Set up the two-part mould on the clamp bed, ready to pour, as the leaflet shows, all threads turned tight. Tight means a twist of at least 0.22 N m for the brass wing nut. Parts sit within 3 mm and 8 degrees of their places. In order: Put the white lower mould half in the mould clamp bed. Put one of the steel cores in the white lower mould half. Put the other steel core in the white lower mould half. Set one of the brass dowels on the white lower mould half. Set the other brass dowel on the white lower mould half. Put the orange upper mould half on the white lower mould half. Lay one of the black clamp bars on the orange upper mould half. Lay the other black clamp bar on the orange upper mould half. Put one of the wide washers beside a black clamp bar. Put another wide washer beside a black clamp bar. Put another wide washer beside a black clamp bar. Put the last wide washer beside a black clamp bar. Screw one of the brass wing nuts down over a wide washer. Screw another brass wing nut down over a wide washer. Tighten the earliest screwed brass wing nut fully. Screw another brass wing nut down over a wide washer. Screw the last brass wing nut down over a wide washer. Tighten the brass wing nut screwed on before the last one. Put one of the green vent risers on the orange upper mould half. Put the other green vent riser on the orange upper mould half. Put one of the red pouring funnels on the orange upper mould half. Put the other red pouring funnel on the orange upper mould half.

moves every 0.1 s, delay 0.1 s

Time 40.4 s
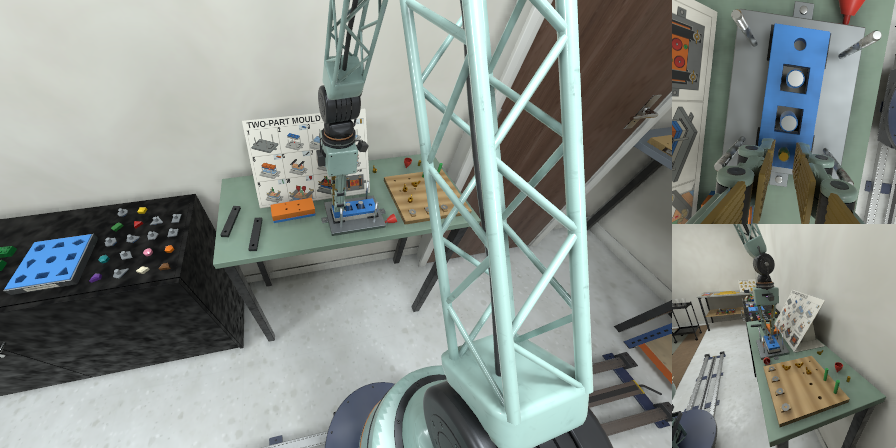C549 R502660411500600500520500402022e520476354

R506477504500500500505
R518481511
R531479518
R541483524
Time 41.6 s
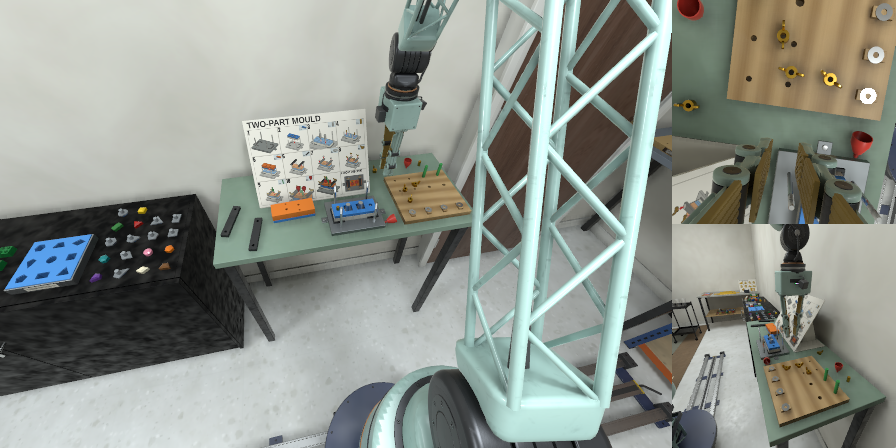C549 R546645439498600499520500402027e547474357

R541502538
R539501539
R538501540
R536502541
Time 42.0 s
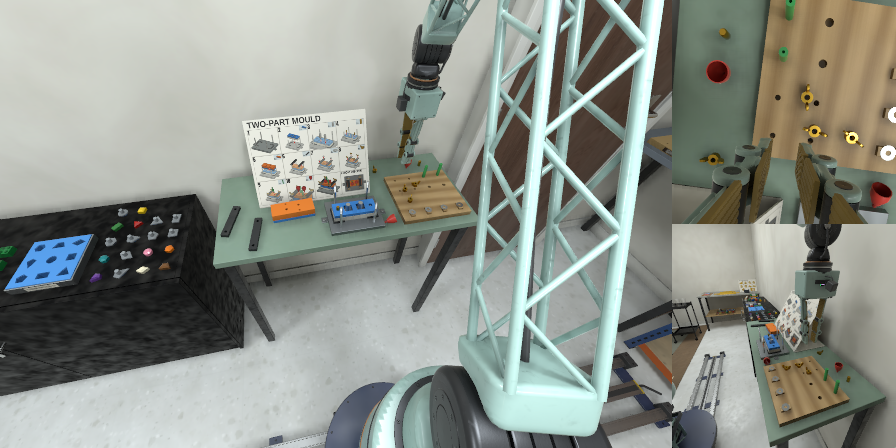C549 R563645455499600499520499402027e557482366

R535503542
R534507542
R534512541
R530520537
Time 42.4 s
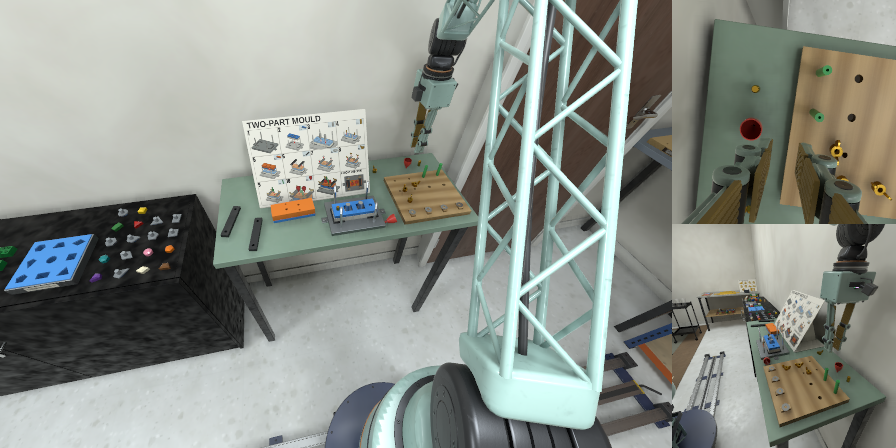C549 R579646473499600498520499402027e565493376

R526527532
R517531522
R509530513
R503522505
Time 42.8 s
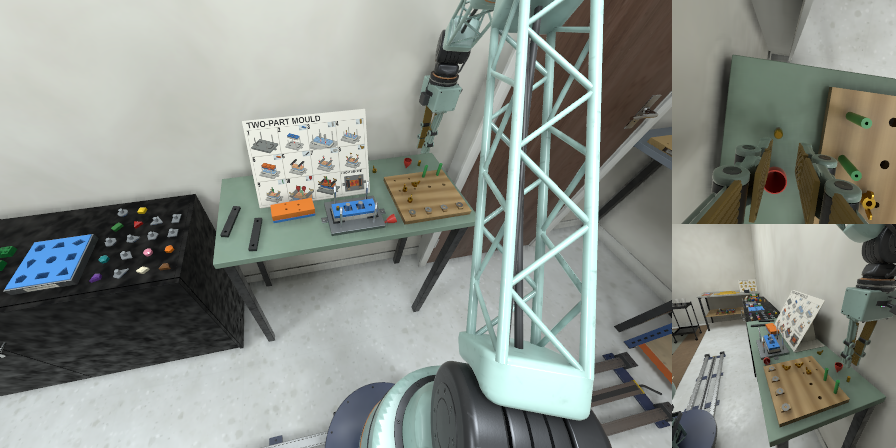C549 R588657485499600498520498402027e572508387

R501514502
R500507500
hold
hold
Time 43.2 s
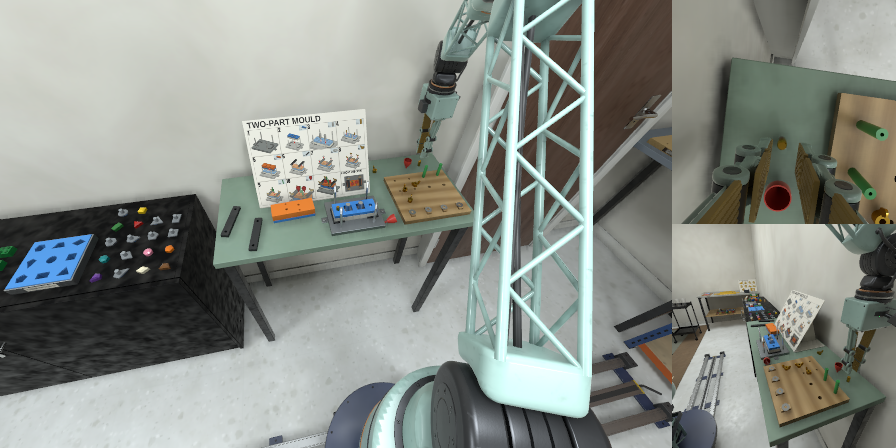C549 R589663486500600500520500402027e573512389

hold
R500508501
R501517502
R501525502
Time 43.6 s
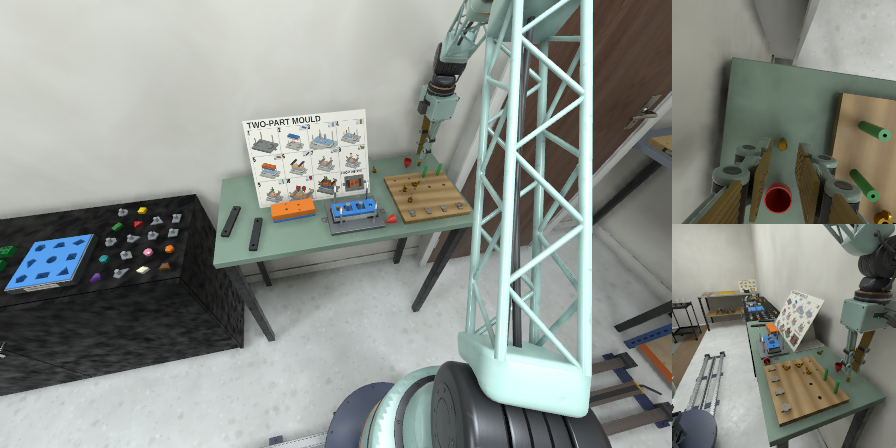C549 R589665486500600500520500402027e573512390

R500525501
R500516501
R500507500
R500500500
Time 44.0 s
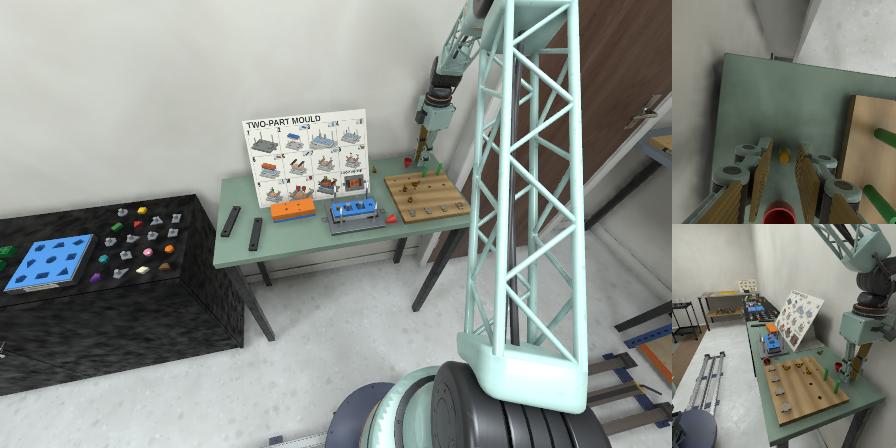C549 R589674486500600500520500402027e573518393

R500500500500500500473
hold
hold
hold
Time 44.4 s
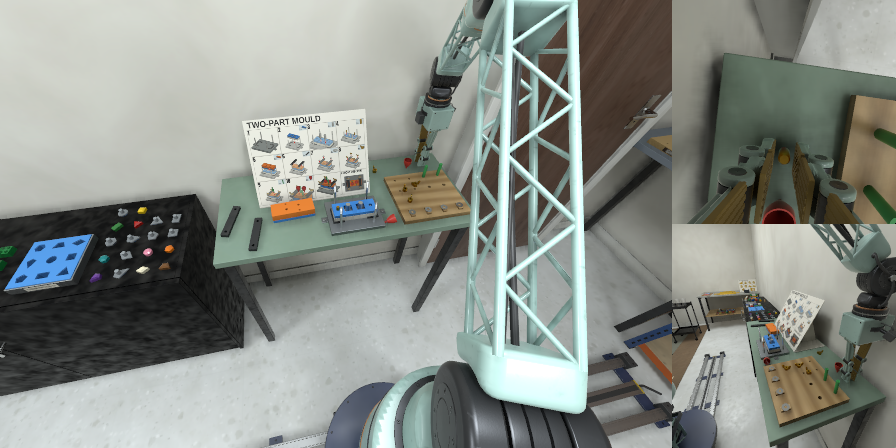C549 R589674486500600500520500402014e573518393

hold
hold
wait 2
R500491500
R499481498
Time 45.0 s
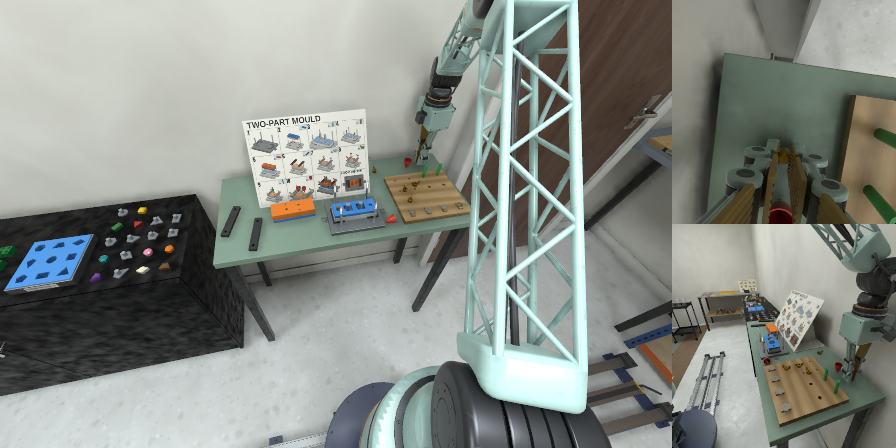C549 R589673486500600500520500402010e573518393

R496468492
R491463484
R485465472
R481474463
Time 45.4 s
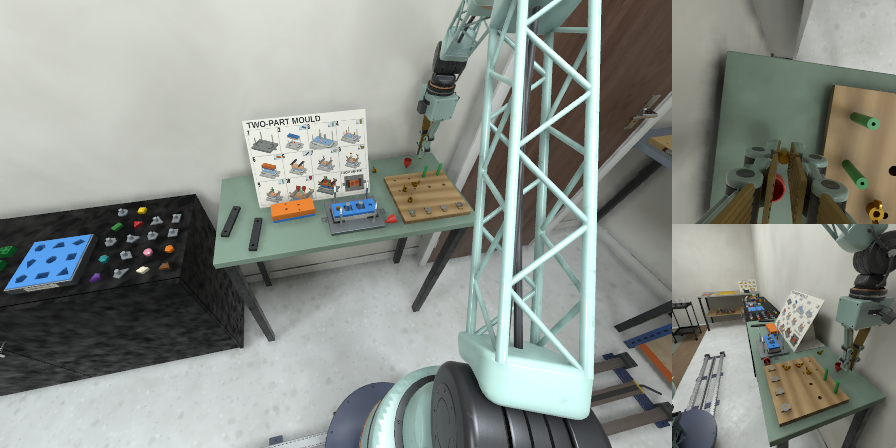C549 R587660482500600501520501402010e572509387

R477486456
R474493452
R471498451
R470499452
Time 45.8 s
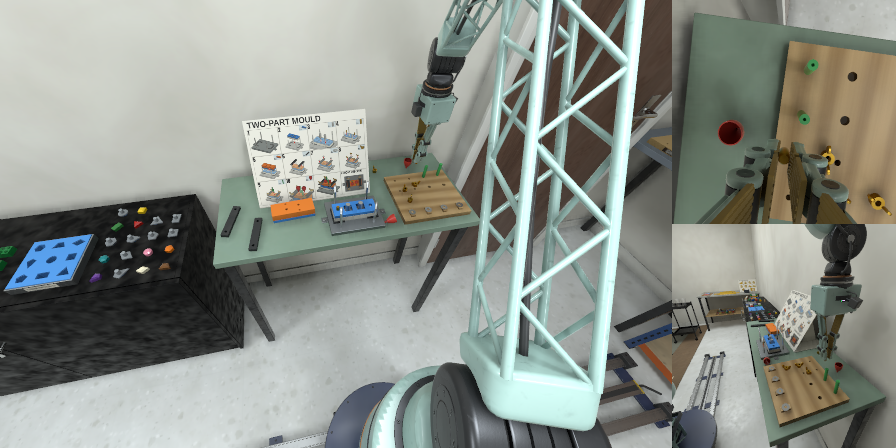C549 R576654462501600502520502402010e566492375

R467500454
R464501456
R462501458
R460500461
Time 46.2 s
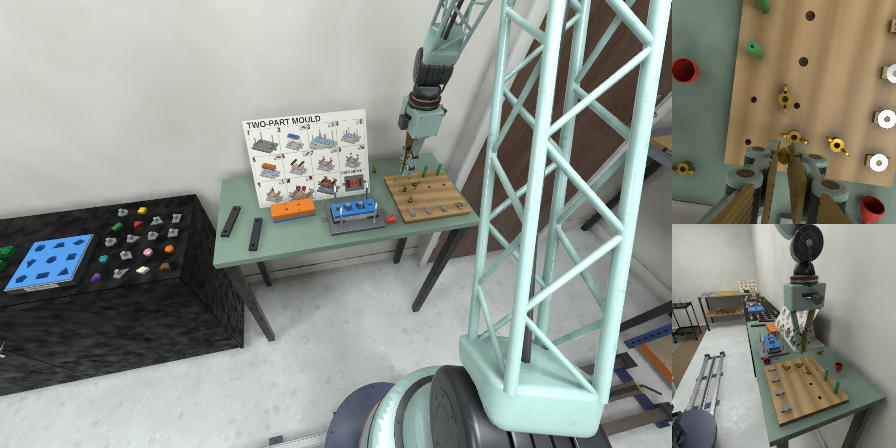C549 R562654443501600502520502402010e558481365

R458500463
R456501464
R455503466
R457505467
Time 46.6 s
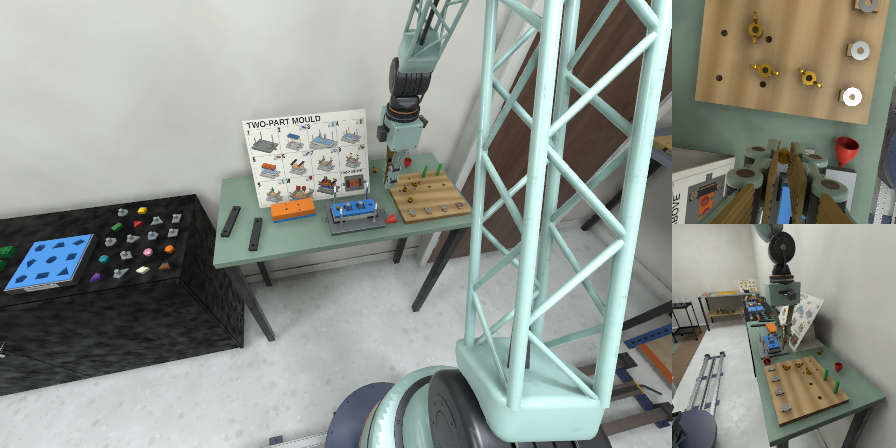C549 R544654427501600501520501402010e547474357

R466510474
R477514483
R488515492
R496512498
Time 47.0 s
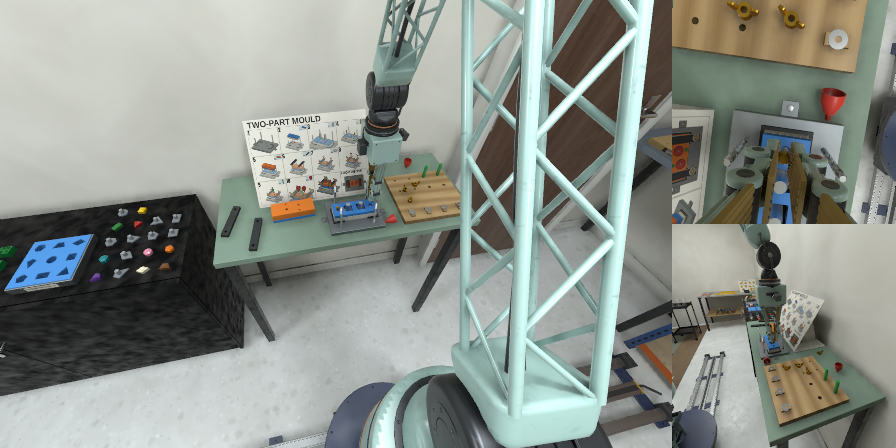C549 R531658417501600501520500402010e538473355

R500506500
hold
hold
hold
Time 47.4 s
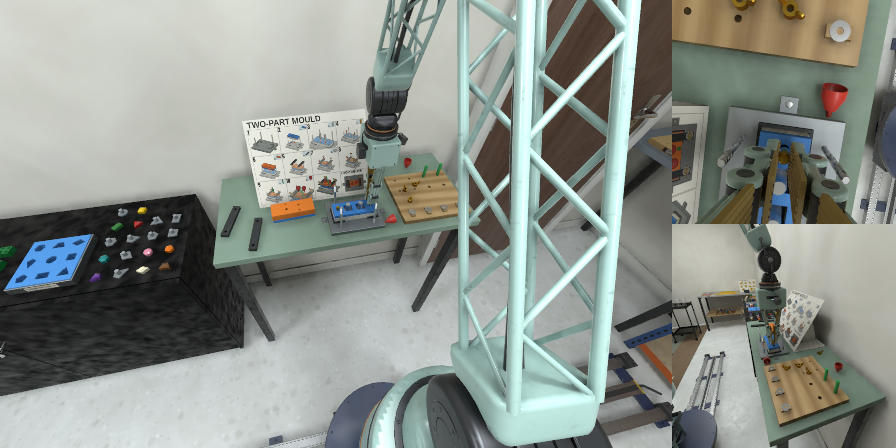C549 R531661417500600500520500402010e538475357

hold
R500501501
R500502501
R500503500
R500504500
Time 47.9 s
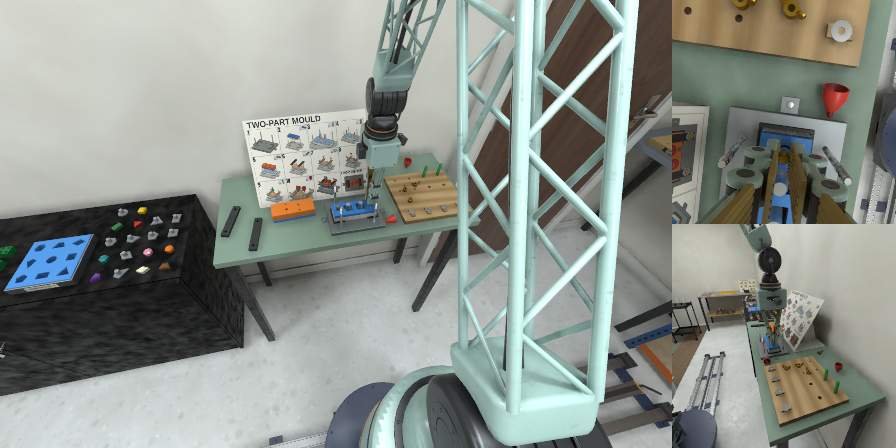C549 R531661417500600500520500402010e538475357

R500505500
R500505500
R500505500
R500507500
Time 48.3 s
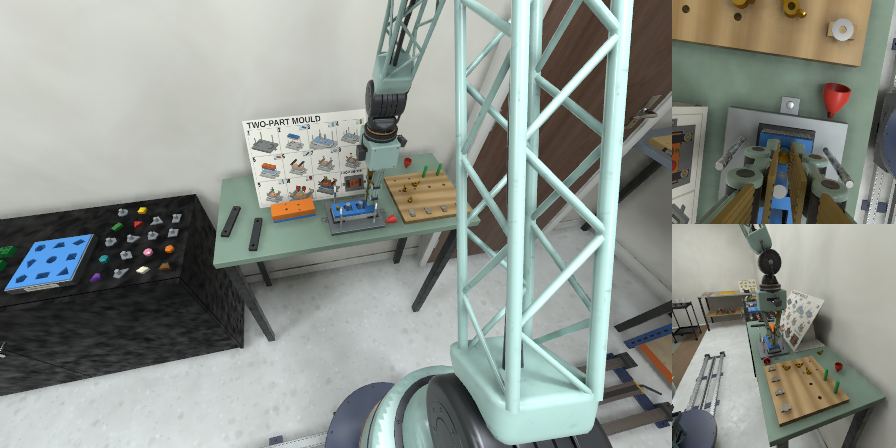C549 R531663417500600500520500402010e538476359

R500509500
R500511500
R500513500
R500513500
R500513500
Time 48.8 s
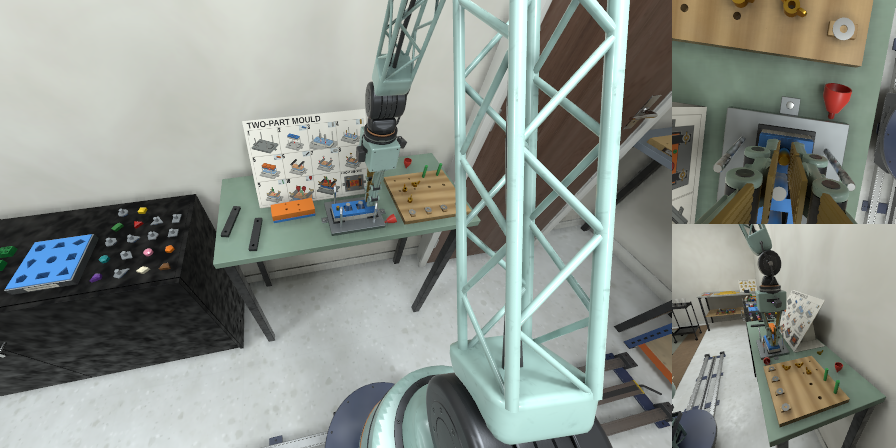C549 R531664417500600500520500402011e537477360

R500512500
R500511500
R500509500
hold
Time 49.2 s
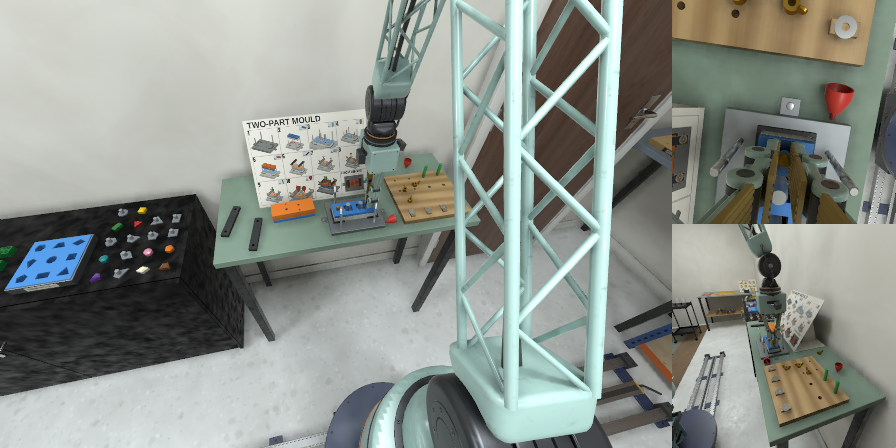C549 R531665417500600500520500402010e537477361

hold
R500504500
R500501500500500500512
R500500500
hold
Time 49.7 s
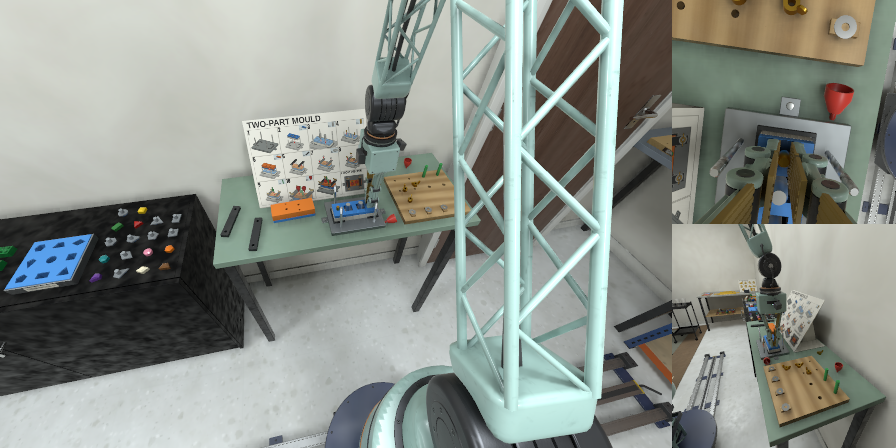C549 R531665417500600500520500402014e537477360

hold
hold
hold
R500489500
R500479500500500500490
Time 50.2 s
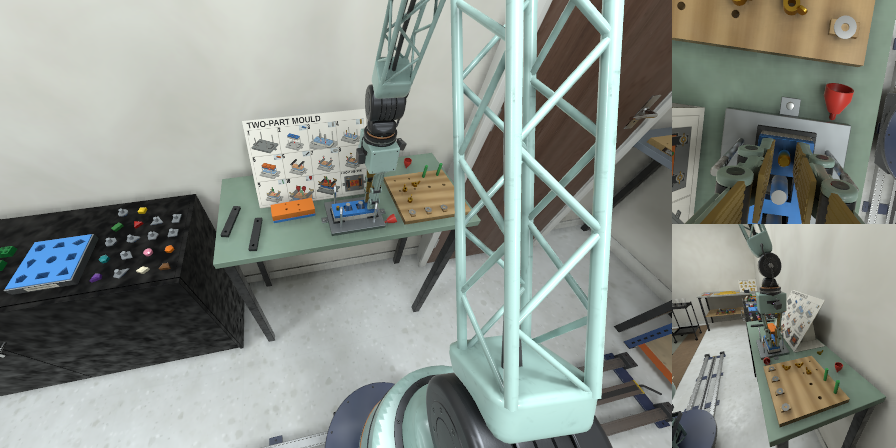C549 R531665417500600500520500402023e537477360

R500482500500500500478
R500495500
hold
hold
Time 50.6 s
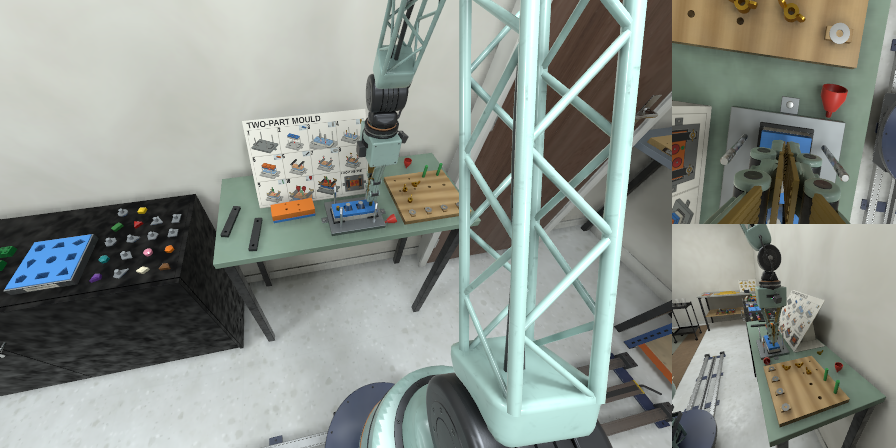C549 R531659417500600500520500402000e538474356

hold
R500500500
hold
hold
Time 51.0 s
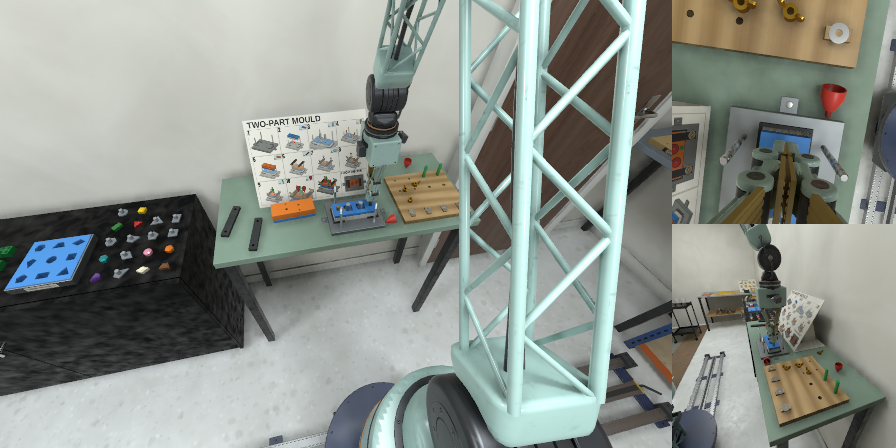C549 R531659417500600500520500402000e538474356

R500503500
R500506500
R500508500
R500508500
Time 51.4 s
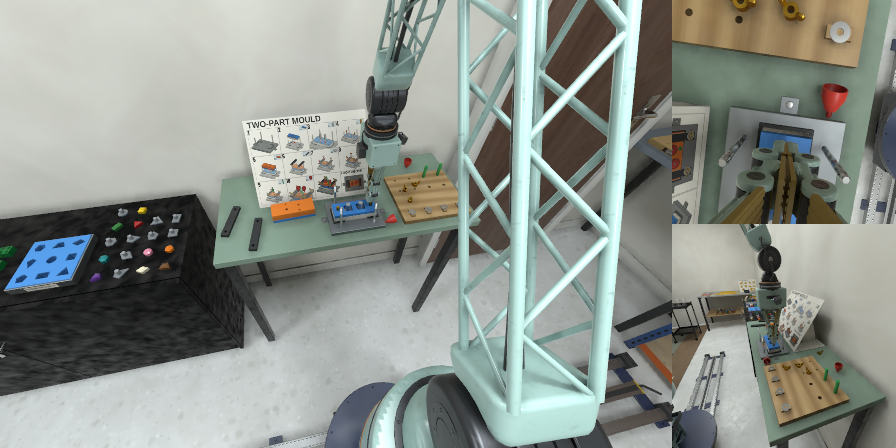C549 R531660417500600500520500402000e538474357

R500511500
R500514500
R500516499
R500516499
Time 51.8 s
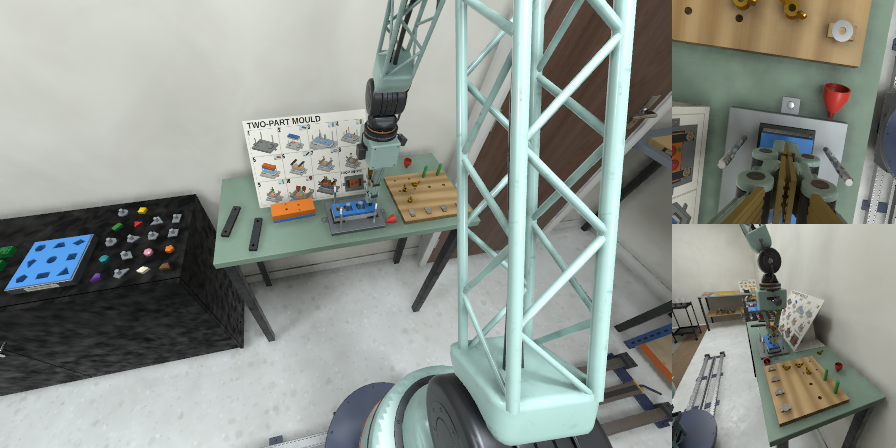C549 R531662417500600500520500402000e538475358

R501516499
R501518499
R500519500
R500519500
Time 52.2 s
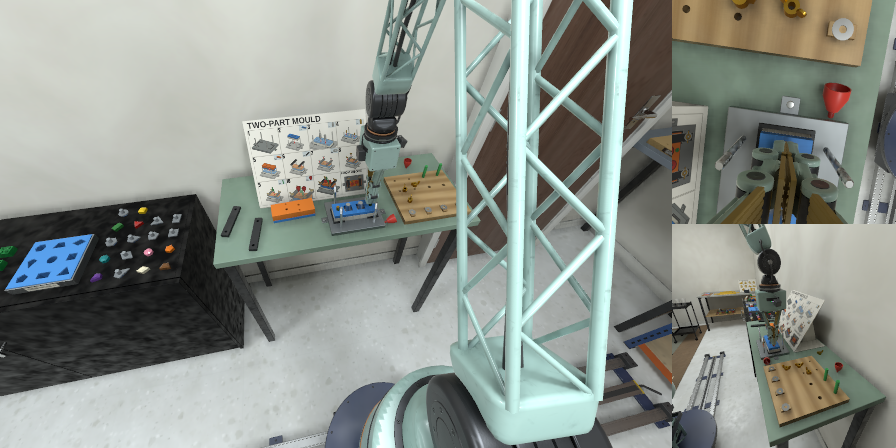C549 R530663417500600500520500402000e538476359

hold
hold
R501504500
R500489500
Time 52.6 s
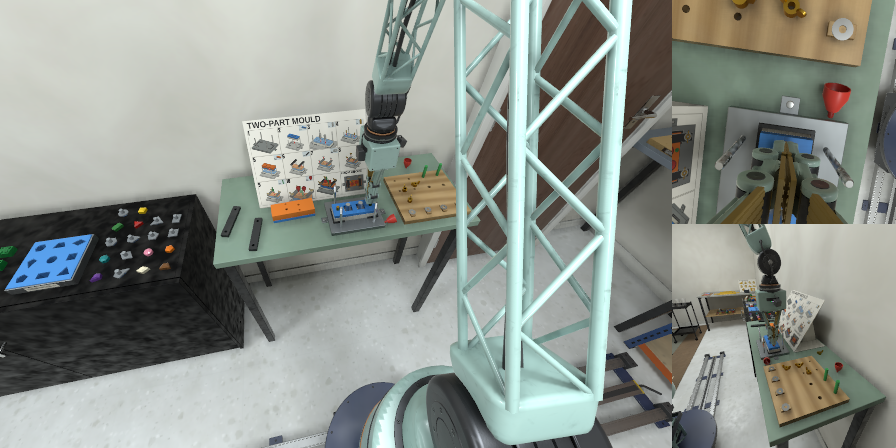C549 R530662417500600500520500402000e537476359

R498476500
R492468500
R481469500
R468470500
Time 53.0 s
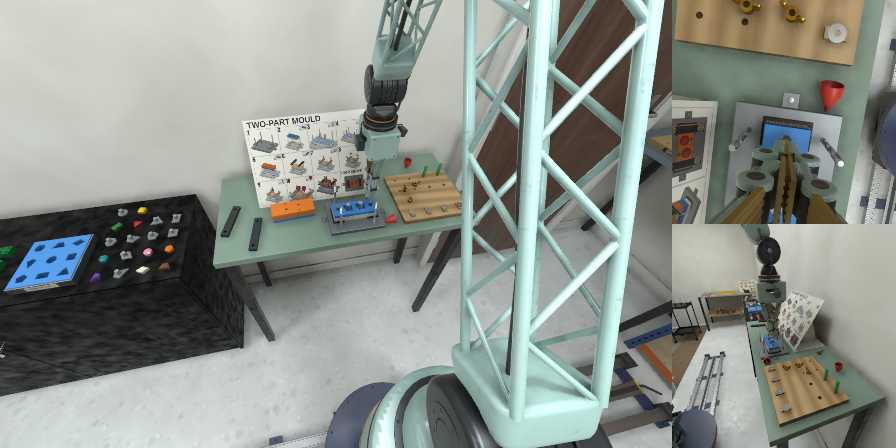C549 R528652417500600500520500402000e537471352

R456475500
R449484500500500500540
R446491500500499500540
R445495500500498501540
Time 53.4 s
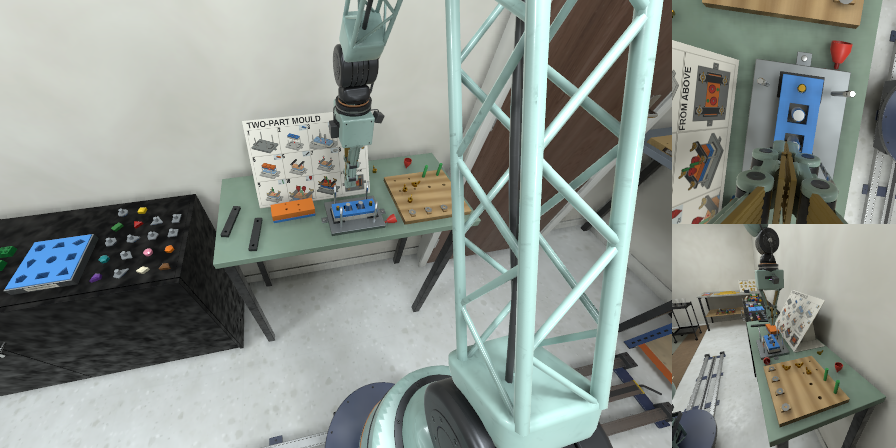C549 R509643417501600501520500402000e528467345

R444499500499499502540
R444503501499499502540
R444507500500499502540
R446512500500499502530
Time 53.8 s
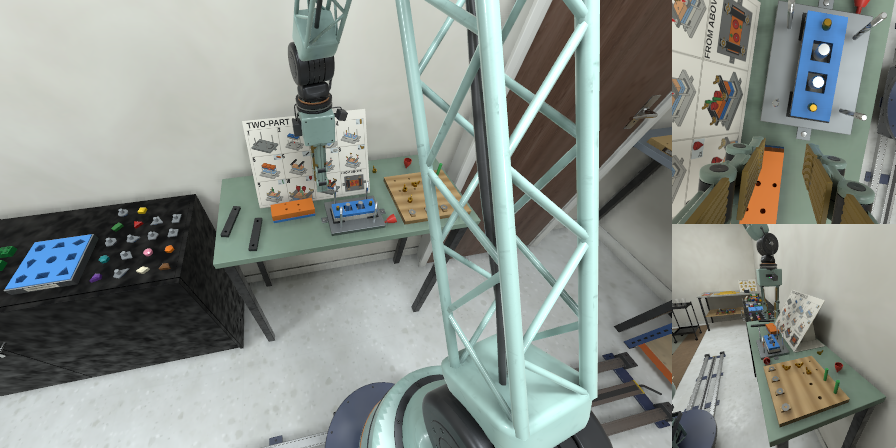C549 R485643417502600500522499403050e515469344

R451518500500499502500
R458525501500498502500
R470529500
R483529500
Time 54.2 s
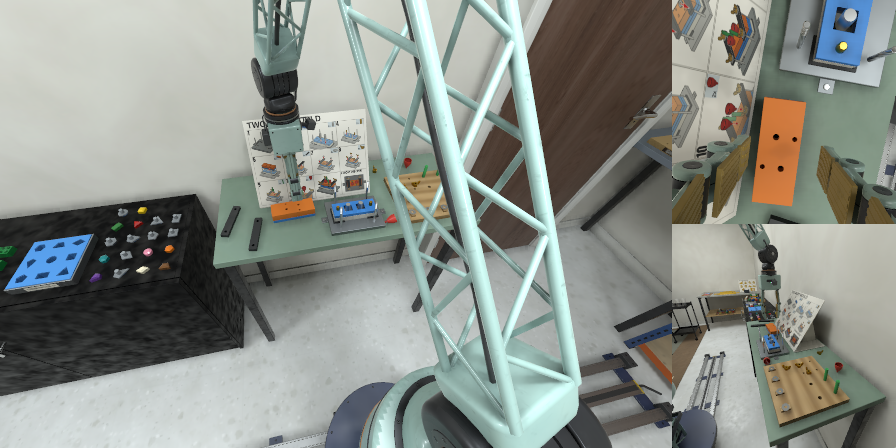C549 R465651417502600499524499403072e501476348

R493522500
R498514500
R500507500
hold
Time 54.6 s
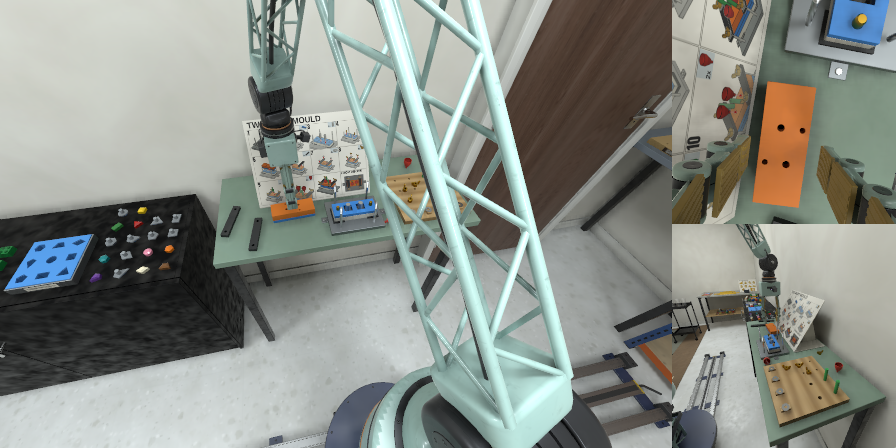C549 R462660417501600500524499403072e496482353

hold
hold
R500505500
R500510500
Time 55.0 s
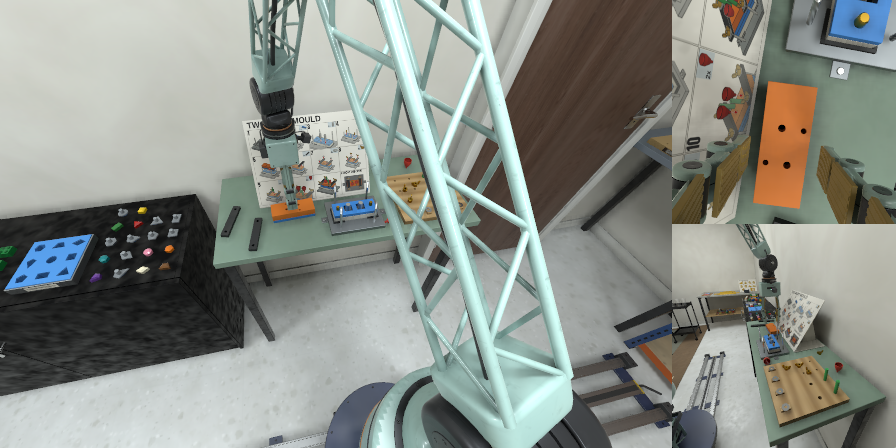C549 R462660417500600500524500403072e497482353

R500519500
R501524499
R500524500
R500519500
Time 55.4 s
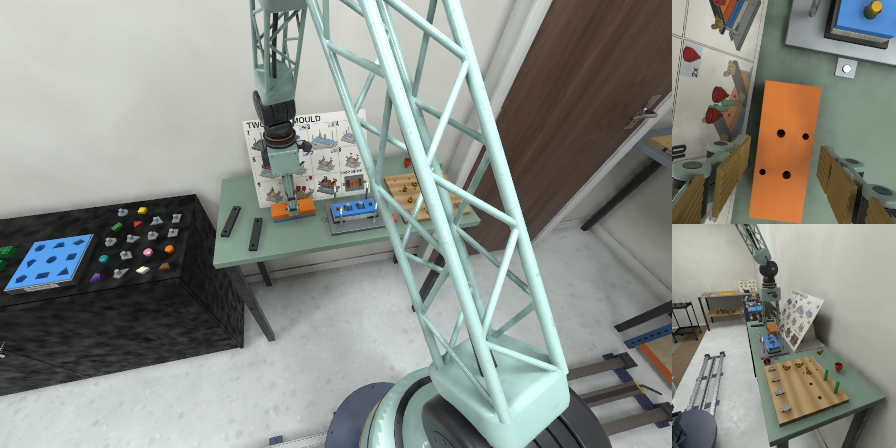C549 R462669416500600499524499403072e495486357

R500511500
R500505500
hold
R500500500500499500474
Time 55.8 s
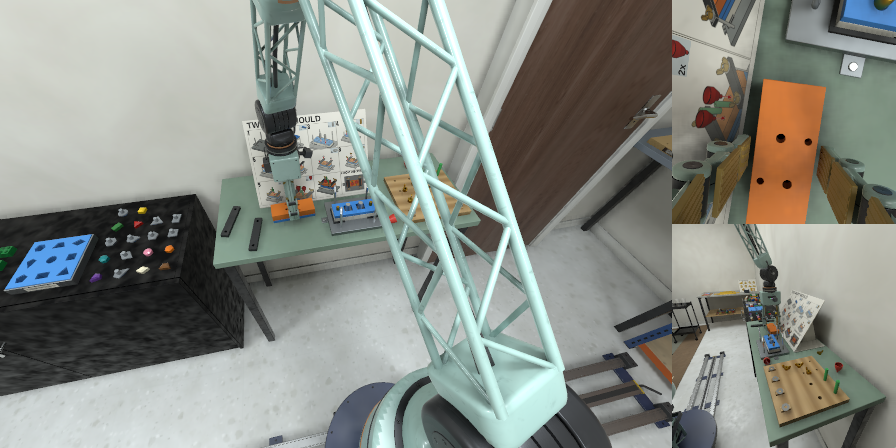C549 R462673417500600500524500403072e493490360

hold
hold
hold
hold
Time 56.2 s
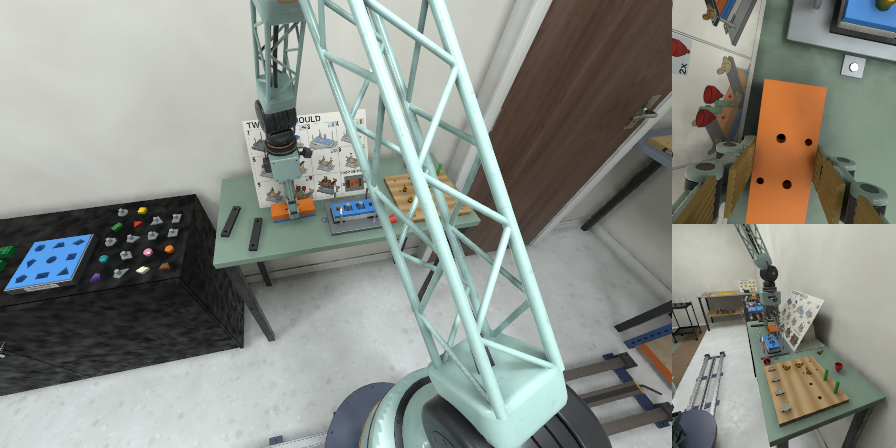C549 R462673417500600500525500403058e493490360

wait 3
R500492500
R501483500
R503467499500501500500
R505456500
